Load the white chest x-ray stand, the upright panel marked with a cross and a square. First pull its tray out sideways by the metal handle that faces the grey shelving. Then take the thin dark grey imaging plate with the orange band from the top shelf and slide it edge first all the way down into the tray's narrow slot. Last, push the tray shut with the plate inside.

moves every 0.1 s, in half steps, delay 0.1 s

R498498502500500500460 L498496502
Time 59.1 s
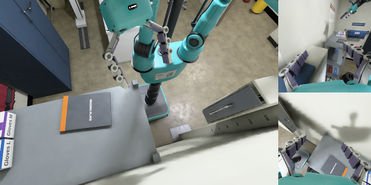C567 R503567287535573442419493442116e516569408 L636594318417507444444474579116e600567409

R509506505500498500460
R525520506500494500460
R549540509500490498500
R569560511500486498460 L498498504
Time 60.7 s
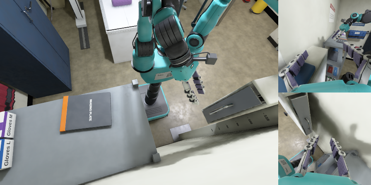C567 R553610292555572458442497419042e504574425 L636594318417507444444474579116e600567409

R598582514502480496500
R598582514502480496500
R598582512502480496500
R596582512502480496500
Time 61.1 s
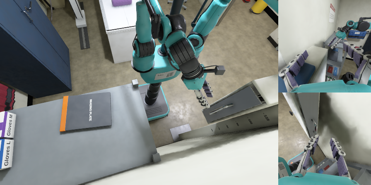C567 R573627294562571466453498412042e500572418 L636594318417507444444474579116e600567409

R593580509502482498500
R587576505502484498500
R580570500500488498500
R570564495500492498500
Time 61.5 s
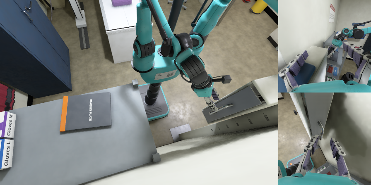C567 R587640295566570472461500408042e501568405 L636594318417507444444474579116e600567409

R559558490
R551552487
R545544485500498500500
R539538488
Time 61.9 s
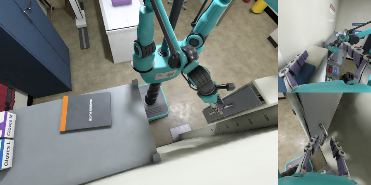C567 R600653293567569474465500406042e507566393 L636594318417507444444474579116e600567409

R525526491
R512512497
R502502500
hold
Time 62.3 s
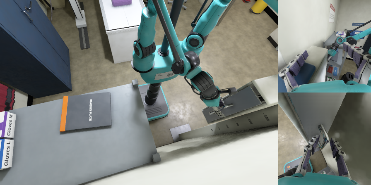C567 R605657291568569475465500406042e511567386 L636594318417507444444474579116e600567409

hold
R500498502500500500460
R498496502500500500460
R498496502500502500460
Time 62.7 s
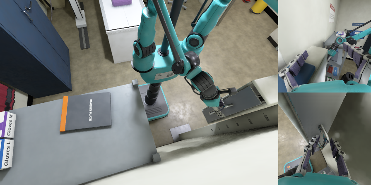C567 R605657291568569475466500406036e511567385 L636594318417507444444474579116e600567409

R498496502500502500473
hold
hold
hold
hold
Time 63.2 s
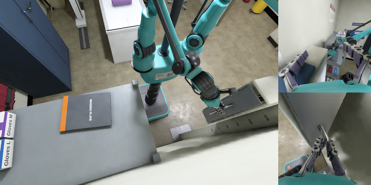C567 R605657291567569475465500406012e511567386 L636594318417507444444474579116e600567409

hold
R482496500
R463496496
R432496487
R403496480500500500500
R381496474
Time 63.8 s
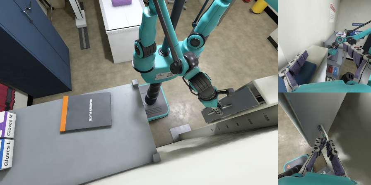C567 R600657290568569475465500406012e510566387 L638595318417507444444474579116e600567409

R375496473
R379496474 L494496505
R383496474
R383498474
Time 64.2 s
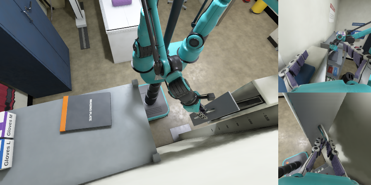C567 R579657284568569475466500406012e509566390 L635594317417507444444474579116e600567409

R381498474
R377498472
R377498472
R377498472
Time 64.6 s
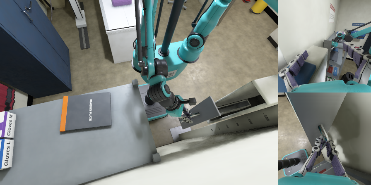C567 R559657279568569475466500406012e509566388 L637594318417507444444474579116e600567409

R379498474
R385498475
R393498477
R414498483
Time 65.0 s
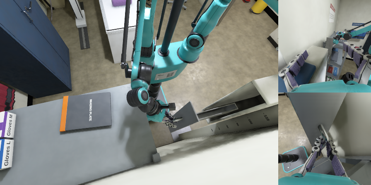C567 R539657274568569475466500406012e508567383 L636594318417507444444474579116e600567409

R435498489
R461498496
hold
hold
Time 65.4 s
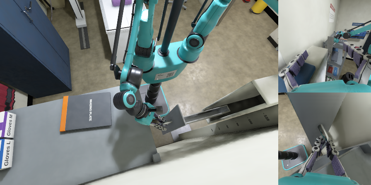C567 R529657271568569475466500406012e506567379 L636594318417507444444474579116e600567409

hold
hold
R496496504500500500500
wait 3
R498496504500500500525
hold
hold
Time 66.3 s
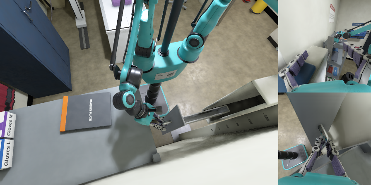C567 R529657271568569475466500406012e506567379 L636594318417507444444474579116e600567409

hold
hold
hold
hold
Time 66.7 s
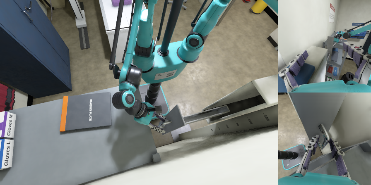C567 R528657272568569475466500406037e506567379 L636594318417507444444474579116e600567409

hold
R500498502
hold
R500498502
hold
R500496502
R489486507
